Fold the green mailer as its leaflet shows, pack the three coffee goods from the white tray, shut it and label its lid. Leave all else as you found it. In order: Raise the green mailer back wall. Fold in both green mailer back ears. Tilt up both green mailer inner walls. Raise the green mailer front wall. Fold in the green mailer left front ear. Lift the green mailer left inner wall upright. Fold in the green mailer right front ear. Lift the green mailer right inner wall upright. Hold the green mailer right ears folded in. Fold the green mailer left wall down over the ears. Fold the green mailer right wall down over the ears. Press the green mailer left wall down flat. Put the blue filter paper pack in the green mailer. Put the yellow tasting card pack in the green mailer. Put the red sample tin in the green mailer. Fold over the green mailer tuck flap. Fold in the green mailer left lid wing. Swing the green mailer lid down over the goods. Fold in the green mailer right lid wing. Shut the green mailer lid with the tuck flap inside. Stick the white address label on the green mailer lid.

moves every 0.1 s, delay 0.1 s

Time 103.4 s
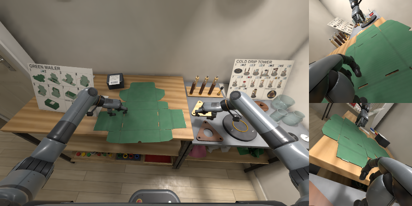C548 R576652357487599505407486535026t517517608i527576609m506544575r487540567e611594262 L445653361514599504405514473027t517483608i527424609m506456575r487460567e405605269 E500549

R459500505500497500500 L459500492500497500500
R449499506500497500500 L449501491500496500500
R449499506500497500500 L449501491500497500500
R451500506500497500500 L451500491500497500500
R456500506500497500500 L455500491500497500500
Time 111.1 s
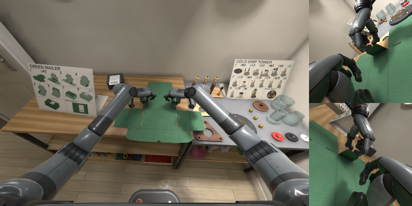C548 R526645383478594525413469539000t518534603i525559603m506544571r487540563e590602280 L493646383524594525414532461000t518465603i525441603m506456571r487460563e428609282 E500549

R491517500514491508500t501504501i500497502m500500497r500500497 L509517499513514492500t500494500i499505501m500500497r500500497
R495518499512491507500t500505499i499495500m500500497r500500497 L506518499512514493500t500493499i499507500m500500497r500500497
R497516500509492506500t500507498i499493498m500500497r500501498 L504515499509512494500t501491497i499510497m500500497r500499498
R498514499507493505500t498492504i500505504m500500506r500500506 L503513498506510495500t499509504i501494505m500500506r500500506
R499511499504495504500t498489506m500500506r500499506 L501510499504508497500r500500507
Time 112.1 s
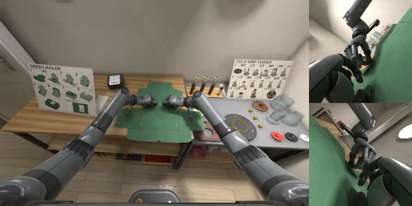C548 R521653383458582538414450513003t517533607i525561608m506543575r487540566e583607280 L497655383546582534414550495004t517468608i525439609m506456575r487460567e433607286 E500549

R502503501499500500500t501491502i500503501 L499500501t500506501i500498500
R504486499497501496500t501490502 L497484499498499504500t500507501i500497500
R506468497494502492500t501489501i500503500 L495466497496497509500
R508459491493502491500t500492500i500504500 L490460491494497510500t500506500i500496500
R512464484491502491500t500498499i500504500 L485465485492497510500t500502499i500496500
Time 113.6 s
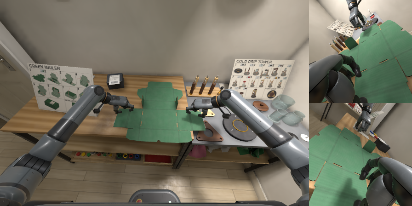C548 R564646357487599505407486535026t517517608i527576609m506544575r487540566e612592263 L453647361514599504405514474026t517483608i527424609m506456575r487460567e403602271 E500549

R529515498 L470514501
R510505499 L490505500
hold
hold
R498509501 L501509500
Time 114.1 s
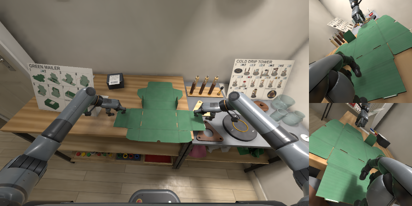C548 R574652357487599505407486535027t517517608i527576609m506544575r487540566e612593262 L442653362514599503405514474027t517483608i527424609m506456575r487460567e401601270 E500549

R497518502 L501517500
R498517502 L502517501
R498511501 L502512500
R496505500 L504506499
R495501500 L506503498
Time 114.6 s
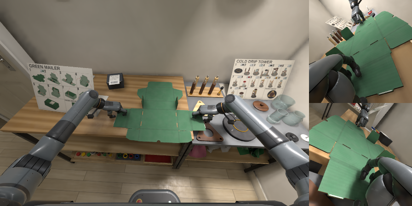C548 R573658357487599505407486535027t517517608i527576609m506544575r487540566e610595263 L443659362513599504405514474026t517483607i527424609m506456575r487460567e403603271 E500549

R494500500 L507503499
R493500501 L508502500
R494498501 L507500500
R495496500 L506498499t502498500
R495493500 L505495499
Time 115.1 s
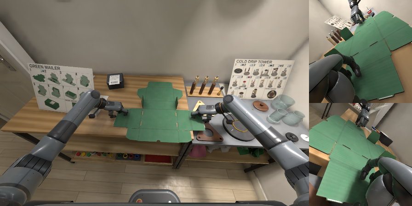C548 R571658358487599505407486535029t516514609i527576609m506544575r487540566e610595263 L444658362512599504404513474029t516486609i527424609m506456575r487460567e404603271 E500549

R495491500t502504498 L505492499t503496499
R494489500 L506489500t503495498
R494489500 L506488499t503495497
R494493500t502505497 L506492499t503494497
Lt503494497
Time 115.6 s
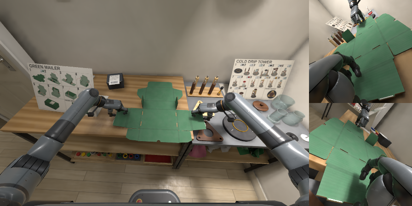C548 R571653358488599505407487535029t516515608i527576609m506544575r487540566e611594263 L445654362513599504404513474029t517486609i527424609m506456575r487460567e402602270 E500549

Rt502505497 Lt503494497
hold
R494499500t502504498 L507499500t503494497
R491494500 L510493500
R488488500t502503499e503494501 L513487499t503495497
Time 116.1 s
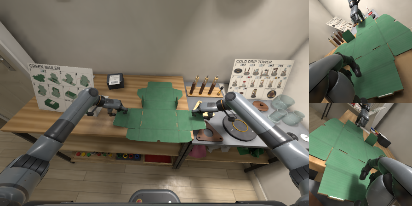C548 R571651358488599505407487535027t517517607i527576609m506544575r487540566e612593263 L445652362512599504404513474027t517484608i527424609m506456575r487460567e402602270 E500549

R485484500 L517484499
R482484500 L520484499t502495497
R478486501500499501500 L524486498
R476489501499498501500t503502499 L526489498499501499500t502497498
R473492500499496501500 L528494498499504499500
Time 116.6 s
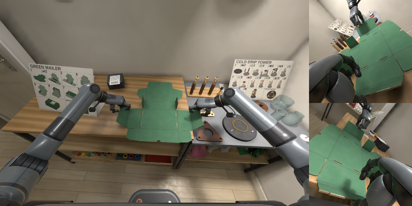C548 R564643358488599506407487534025t517518606i527576609m506544575r487540566e613591264 L452643362513599504404513474023t518480605i527424609m506456575r487460567e402601272 E500549

R471496500499494501500t502500500 L529497497500507499500t501501500
R471498500500493501500t501499501 L529501496500508499500t500503501
R472500500501492500500 L529504495500507499500t500504502
R473504499500492500500t500499501 L527508495500507499500t500505502
R475508499500493501500t500499501 L524511496499507500500t500505502
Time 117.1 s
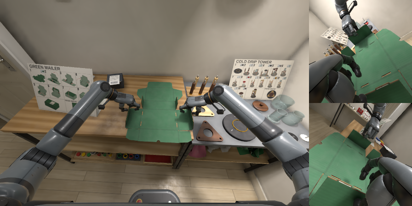C548 R549641358487599504403486522025t519518607i527576609m506544575r487540566e609592269 L467641360514599503402514486023t518479606i527424609m506456575r487460567e406602276 E500549

R478511500500494501500 L521512497500507500500t499504502
R482511499500494500500t499499500 L518511498500506499500t499503501
R489507500 L510508498
L504503499500501500500
Rt499500500 Lt499500500
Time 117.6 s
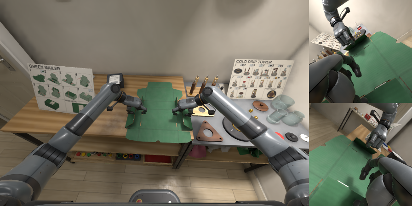C548 R540646357486599502402486513027t518516608i527576609m506544575r487540566e604595274 L475646358514599500401514495028t518485608i527424609m506456575r487460567e412603279 E500549

hold
hold
R497484501 L500484497501497499500t500499500
R492471503500499499500t499498501i500502501 L502470492501494498500
R484473506500498498500t499497501 L504472483501488497500
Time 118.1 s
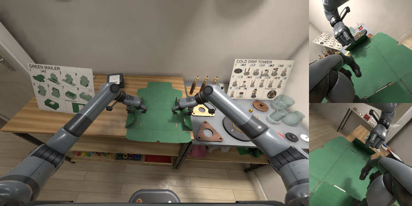C549 R539639358487599502402487513028t517516608i527577609m506544575r487540566e604594275 L476640357515599502402515491028t517485608i527424609m506456575r487460567e409603277 E500549

R477485509500498498500i500502501 L506484475501481496500t500499500
R470496513499497497500t500496504i500504504 L508493469502476495500
R465503514499497496500 L510499465503473494500
R465506514500497496500t500496506i500505506 L511504463503471494500e507525433
R470506513500497497500 L511504465503473494500e516523435
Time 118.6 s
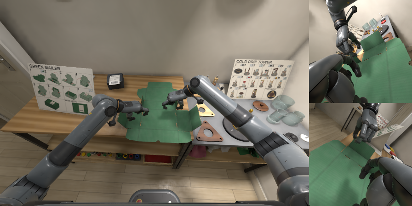C549 R525637363492600500401492508035t517511612i527582614m506544575r487540566e597593284 L480636343520597512413523455027t517484608i527424609m506456575r487460567e405610257 E500549

R482504508 L507501478503483496500e500505464
L504500493e479486497
Le469477514
L500502501e470474517
Le472473517
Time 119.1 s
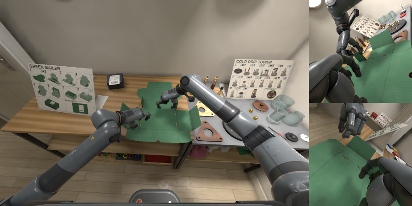C549 R519638366494600500400494506039t516509615i527584617m506544575r487540566e589592290 L483636336520596519425528440027t517484608i527424609m506456575r487460567e397607245 E500549

Le475472518
Le479473518
Le482473517
Le484473517
Rt500498502i500501502 L500501499500499499500e488477514
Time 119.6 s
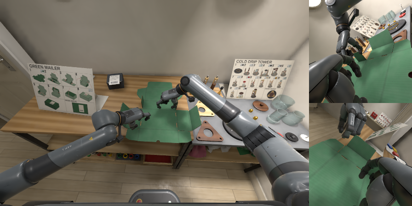C548 R519638366494600500400494506039t516509615i527584617m506544575r487540566e590592290 L482636336520596520425528440027t517484608i527424609m506456575r487460567e386592255 E500549

R494504502500499499500t500498503i500502503 L504505490502491497500e503509486
R486509505 L509511479504481495500e524545450
R484513505500499499500 L511517474506474494500e546561425
R489516504500499498500t501500500 L511521475509472493500e567557412
R495517502 L510524479509473494500e581541410
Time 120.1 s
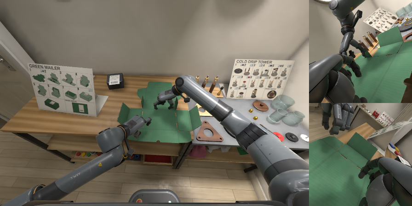C548 R514643369497600500400497505041t517507618i527586620m506544575r487540566e584593294 L487643327520592534452540422027t517484608i527424609m506456575r487460567e403611229 E500549

R499517501 L509525483509475496500e591522417
R500516500 L509523486508479497500
R500510500 L505516491504488498500
R500503500 L501507497501496500500
hold
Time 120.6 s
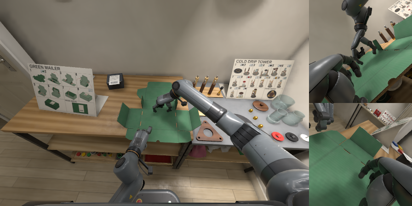C548 R513650369497600500400497504042t517507618i527586620m506544575r487540566e581594294 L490651321513587548478550416027t517484608i527424609m506456575r487460567e435616201 E500549

hold
hold
hold
hold
R500499500
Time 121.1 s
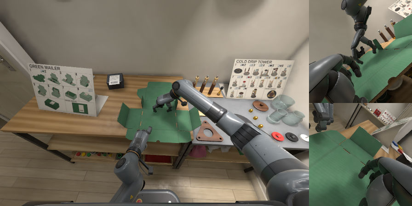C548 R513650369497600500400497504042t517507618i527586620m506544575r487540566e581594294 L490652321512587548478550416027t517484608i527424609m506456575r487460567e436616201 E500549

hold
hold
R500502499 L500502500
R499510500 L499513502e504501501
R498519500 L499523504e501503506
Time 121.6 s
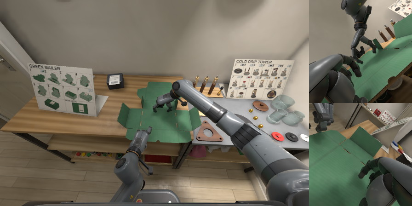C548 R513651369497600500400497504042t517507618i527586620m506544575r487540566e581595293 L490654321512587548478550416027t517484608i527424609m506456575r487460567e437616201 E500549

R499521500500501500500 L500522507e496505511
R499519500 L499515510e497506513
R500517499t499499501 L500507514e498507515
R500518498 L501502518
L500497515498500500500
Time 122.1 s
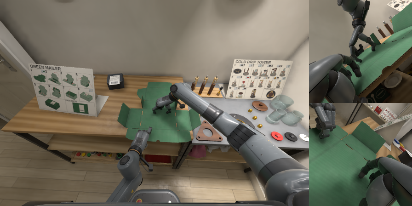C548 R513655371499600501400499505041t518508617i527586620m506544575r487540566e578595295 L490661328513586549478550416027t517484608i527424609m506456575r487460567e436619210 E500549

R500518498t498498502 L500493508496500501500
L499490505494500502500
R500517496 L500489504491500502500
Rt498498502 L501487506488500503500
R501518497 L502485509487500503500t500499499
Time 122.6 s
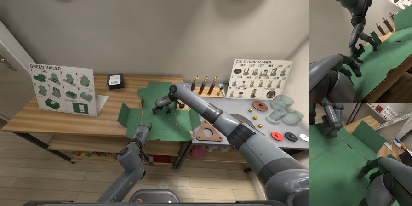C548 R513655370500600501400500505041t517507618i527586620m506544575r487540566e579595295 L490656330510591539477541412028t518484608i527424609m506456575r487460567e428620217 E500549

R501518496t499498502 L502483512487501503500e490504535
R501518495 L502482514488501503500e495504537
L501481519491500503500t500498498
R501518496 L501481523494500502500
L502484526496500501500t500495499i500504499m500500499r500500499
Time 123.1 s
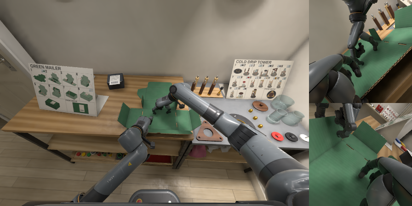C548 R512655370500600501400500505042t515507618i527586620m506544575r487540566e580596295 L490647336505598521475521406027t518484608i527424609m506456575r487460567e425623237 E500549

Rt502498502 L502488527t500490498i499509497m500500497r500500497
L500492527502500499500t501483496i499515494
Rt503497501 L500496527506500498500t501481495i499514495m500500497r500500497
Rt504497501 L500500526508499498500t501485496i499508498m500500497r500500497
L500504525509499498500t499504501i501492505m500500503r500500503
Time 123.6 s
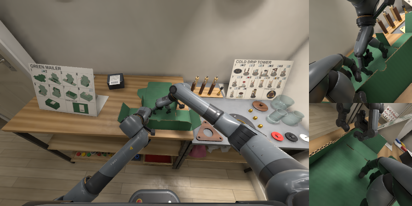C548 R512655370500600502400500505042t515507619i527586620m506544575r487540566e580596295 L491643347507597525475526407006t518471605i525440603m506456571r487460563e427623245 E500549

Rt505498501 L501508523509500497500t499510503
L501511521507500498500t498512503
R502518496 L500513518504500499500t498508503
Rt505497501 L500514515t499505502
L499511510
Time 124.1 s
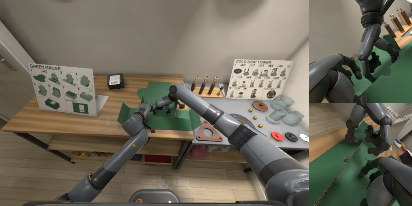C548 R512655370500600502400500505041t515507618i527586620m506544575r487540566e580596295 L491646358510593536476538411021t517481607i526430609m506456575r487460567e429623248 E500549

Rt506497502
R501518497t507497502 Lt499500502
hold
Rt508497502 L498506504t498503502i500496500
L493492500499503500500
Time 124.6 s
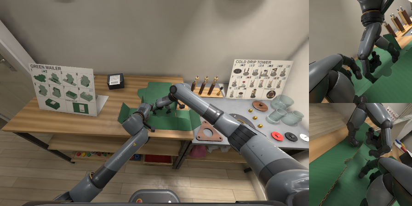C548 R512655370500600502400500505041t515507618i527586620m506544575r487540566e579596295 L491646358510593536476538410021t518481607i526429609m506456575r487460567e430623248 E500549

Rt509497502 L487477495498507501500t498504502i500496500e471491505
Rt508496501 L484470491499510500500t498506501i500495500e463487505
L484473486499512499500t499504501
L486481482501514499500t500505502i500495502
L488487479503516498500t501501502i500496503
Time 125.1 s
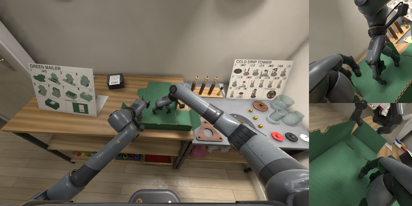C548 R512655370500600502400500505042t517506618i527586620m506544575r487540566e579595294 L484633351516593534460538416032t516488610i527422609m506456575r487460567e412616247 E500549

L488491477503517497500t501501503i500496505
L487493476503517497500i500497504
L487495476504518497500t501502504i500497505
L488496477504518496500
L489500479503517496500t500504505i500497504
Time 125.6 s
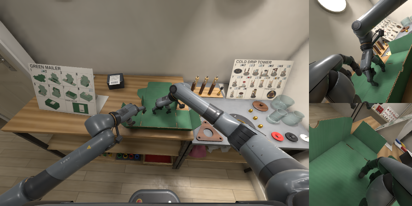C548 R512655370500600502400500504042t517506618i527586620m506544575r487540566e579595294 L478628337532589533438546436038t517491615i527416617m506456575r487460567e388598241 E500549

Rt506497502 L490507482502515497500i500498503
L492523490501510498500
L494538499500504499500
L495538505
L494529508
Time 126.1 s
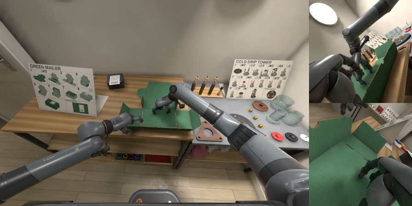C548 R512655370500600502400500504042t517506618i527586620m506544575r487540566e579595294 L474640332540587530431550447042t517494618i527414620m506456575r487460567e381586243 E500549

L495516507
hold
Rt506497502
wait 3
Rt506497501 L501502503
L502502504
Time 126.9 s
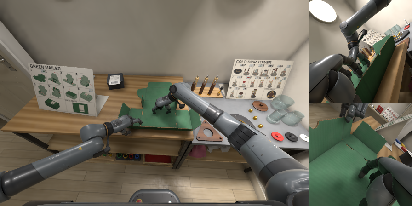C548 R512655370500600502400500504042t517507619i527586620m506544575r487540566e579595295 L473644334540587530431550447042t517494618i527414620m506456575r487460567e381586245 E500549

hold
Rt506497501
hold
Rt506497501
L501501504500502500500
L500499510500506500500
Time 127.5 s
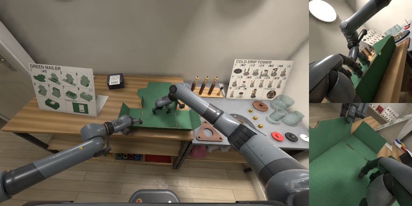C548 R512655370500600502400500504042t517506618i527586620m506544575r487540566e579595295 L473644334540587530431550448042t517494618i527414620m506456575r487460567e381586247 E500549

L498496516500509500500
L495495519500510500500
L496494521500511500500e503452551
L501494524499512500500e511465547
L507495523499514500500
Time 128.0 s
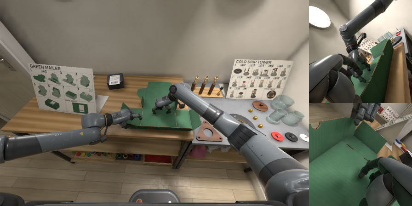C548 R512655370500600502400500505042t517506618i527586620m506544575r487540566e579595294 L472641343545586522422551463042t517494618i527414620m506456575r487460567e381564272 E500549

L514496522499517500500
L520496519499519501500
L526496511500520501500t499499500
L530495502500520500500
L531496493499519500500
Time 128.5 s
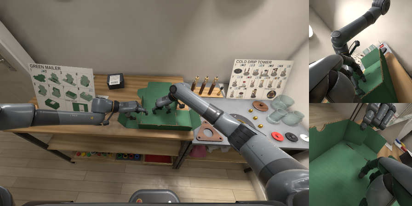C548 R512655370500600502400500505042t517506618i527586620m506544575r487540566e579595294 L483638349550586506414550491042t517494618i527414620m506456575r487460567e394557293 E500549

L529499486499519501500t500498500
L525502481500518500500
Rt506498501 L521505479500516500500
L515507480499512500500
L510508484499507500500
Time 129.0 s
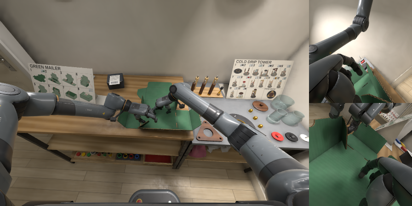C548 R512655370500600502400500505042t517507618i527586620m506544575r487540566e579595294 L495639339549587492415550515041t516493618i527414620m506456575r487460567e403556301 E500549

L506507489500503500500
L503506493t501500500
Rt506497502 L501504497
hold
Lt501501500
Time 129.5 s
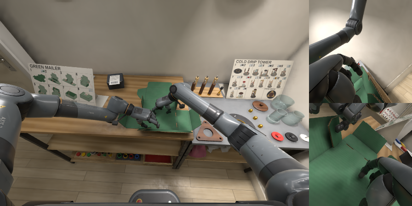C548 R512655370500600502400500505042t517507618i527586620m506544575r487540566e579595294 L497641334549587490416550519041t517493618i527414620m506456575r487460567e404557301 E500549

hold
L501500502
L499485507499499500500e499488501
L496466513499498500500t501499499i500501499e495475499
L490461517500495502500t500497500i500503500
L485467518500493505500t500492500i499508500m500500498r500500498
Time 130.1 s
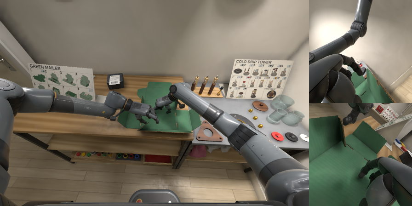C548 R512654370500600502400500505042t517507618i527586620m506544575r487540566e579595294 L495629338548587491414549516040t517492618i527415619m506456575r487460567e401549300 E500549

L473482520501490511500t501482498i499517497m500500497r500500497
Rt506496502 L462497522501487517500t499502499i500498498m500500501r500500501
L454507524500486517500t500502492i501497493r500500502
L450511525500488514500t500500491i501496492m500500502
Rt506496501 L447513527500492510500t500494492i500506493
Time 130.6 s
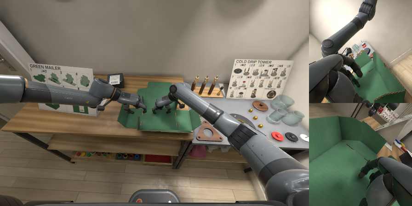C548 R512654370500600502400500505042t517506619i527586620m506544575r487540566e579595295 L473627349525597501403525496030t517486612i527421613m506456575r487460567e396536294 E500549

L446513527500495507500t500497500i500504499m500500499r500500499
L450515525499496505500t500499499i500499499m500501500r500501500
Rt506497501 L457516522499496504500t500497499i500503499m500500501
L469519517500497504500t500493496i499508496m500500499r500500499
L481521511t500500499i500502500m500499500r500499500
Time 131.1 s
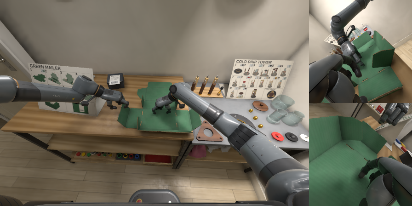C548 R512654370500600502400500505043t517506618i527586620m506544575r487540566e580595294 L448635360516599502402516488020t517479608i526428609m506456575r487460567e395540294 E500549

L492515506t500499499i500502499
L498507503t501492498i500508497m500500498r500500499
Lt500499500i500501500m500500501r500500501
Rt506498502 Lt500502501m500500501
L501501502t499503501i500498502r500500501
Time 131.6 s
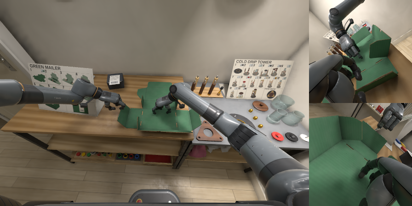C548 R512654370500600502400500505042t517506618i527586620m506544575r487540566e579595294 L445639361516599502402516488016t518476607i526431608m506456575r487460567e395542295 E500549

L505510502i500502500
L511521501i500501500
L514526501499500500500t500496500i500503500
L513525501m500500499r500500499
L508517502t500500501i500500501m500501500r500500499
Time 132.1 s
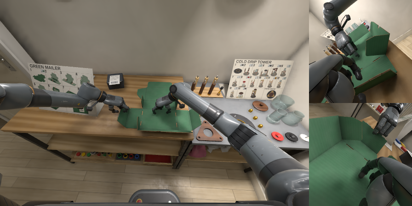C548 R512654370500600502400500505041t517507618i527586620m506544575r487540566e579595294 L450648361515599502402516488013t517475607i526434608m506456575r487460567e398549298 E500549

Lt500501500i500501500
Rt506496501 Lt501496498i500505498m500500498r500500499
Lt500497500i500503500m500499500r500500501
Lt500496500i500504500r500500501
Lt500497501i500503501m500500501
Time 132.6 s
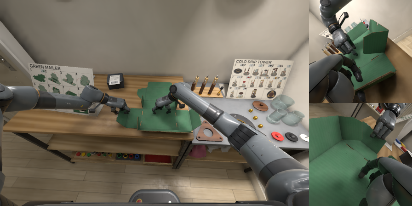C548 R512654370500600502400500505042t517506618i527586620m506544575r487540566e580595294 L451649361516599502402516488009t517472607i525437608m506456574r487460567e399550298 E500549

Li500504500
Lt500497500i500504500
Lt500502500i500505500
hold
Li500505501
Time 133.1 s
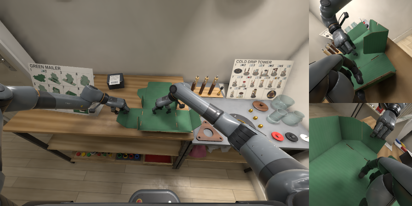C548 R512654370500600502400500505042t517506618i527586620m506544575r487540566e579595294 L451649361516599502402516488005t517471608i525444609m506456575r487459567e399550298 E500549

Li500505500
Li500505500
Lt500496499i500502498r500500499
Lt500499500i500501500r500501500
Rt506498502 Lt500495500i500501500
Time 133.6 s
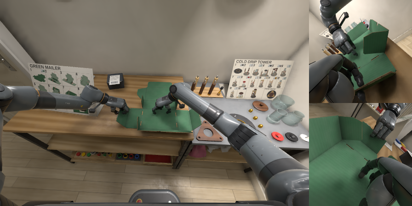C548 R512654370500600502400500505042t517506618i527586620m506544575r487540566e579595294 L451649361515599502402516488001t517470607i524449608m506456575r487460567e399550298 E500549

Lt500498500i500501500
Lt501493498i500505497m500500498r500499498
Rt506497501 Lt501490495i499508494m500500497r500500497
Lt501489495i499509494
L502498501500500502500t501488495i499511494m500500497r500500497
L505492501500500504500t502488495i499510494m500500497r500500497
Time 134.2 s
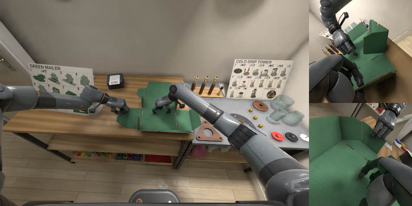C548 R512654370500600501400500505042t517507618i527586620m506544575r487540566e579595294 L451649361515599502402515488000t517468607i524450608m506456572r487460564e399549298 E500549

L511485501499501507500m500500497r500500497
L517480501498502510500m500500497r500500497e508478505
L525478501498502512500e512477507
L530477501498502513500m500500497r500499497e518475510
L535479501498502514500m500500497e525477514
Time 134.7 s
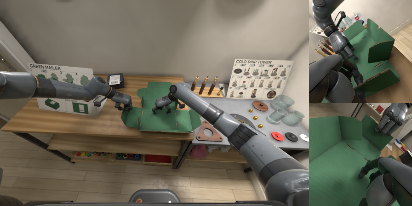C548 R513655370500600501400500505042t517506618i527586620m506544575r487540566e580595294 L461638361496600500400496491000t517469608i524454607m506454569r487459559e404538301 E500549

L539483501498502514500i499505496m500500497r500499498e530482516
L541489500498502513500i500504497m500500498r500499498e533486516
L541495500499503513500t503485493m500501498e539489517
L539500500499503512500r500499499e540494516
L536504501499502511500t502486493i499508494m500501498e538500514
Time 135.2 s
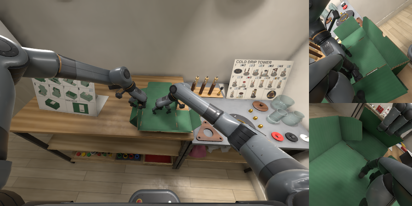C548 R513655370500600502400500504042t517506618i527586620m506544575r487540566e579595295 L479633360471596500404471495000t517469608i524451609m506454565r486458556e422530309 E500549

L530508501499502509500i499510493e536504512
L525509501499502507500e532502508
L515508501499502504500
L506506502t502487495i499513490
Rt506497502
